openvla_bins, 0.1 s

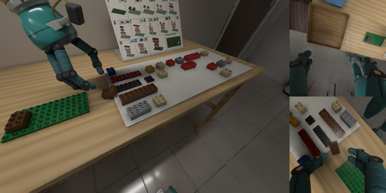R -141 -54 266, 35 66 66, -13 73 -67, 52, tips 0 -35 145, 12 34 147, -12 34 147. L -522 -35 -139, 0 70 72, 78 -45 44, 126, tips 0 75 145, 12 -74 147, -12 -74 147. Base. Head -39 46. Camera 1000, 0 -70 -72

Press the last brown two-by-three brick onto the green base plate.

130 129 132 125 123 117 105 128 128 128 128 128 128 128 128 128 128 128 128 128 128 128 255 128 128 128 128 128 128 128 128 128 128 128 128 128 128
